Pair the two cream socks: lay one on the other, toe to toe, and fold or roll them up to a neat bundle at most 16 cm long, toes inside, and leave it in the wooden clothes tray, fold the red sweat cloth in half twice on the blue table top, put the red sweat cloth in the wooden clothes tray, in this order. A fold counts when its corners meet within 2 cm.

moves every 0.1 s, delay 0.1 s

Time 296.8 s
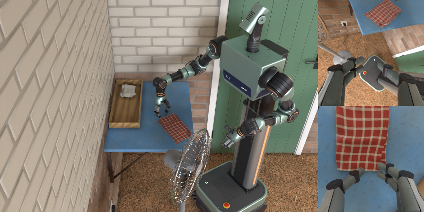C538 R507861685508599485418498443028t500477645i512522646m488522646e567804740 L596842602458582538540480589030t500524646i512477647m488477647e686807624

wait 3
R501499499
hold
R501498499
hold
hold
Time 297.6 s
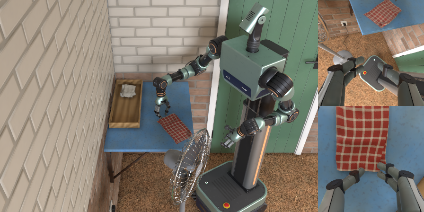C538 R508861684508599485418498442028t500477645i512522646m488522646e567804740 L596842602458582538540480589030t500524646i512477647m488477647e686807624

R501504500498499499500
R501510501496499499500
R501513502495500499500
R501514502495500499500
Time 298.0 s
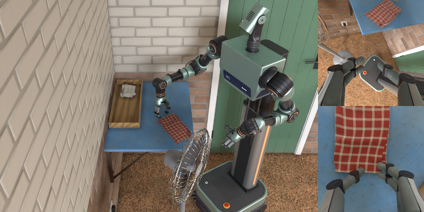C538 R508864684509598482419497442028t500477645i512522646m488522646e567804740 L596842602458582538540480589030t500524646i512477647m488477647e686807624

R501510501
R501505499
hold
R501502500499500500500
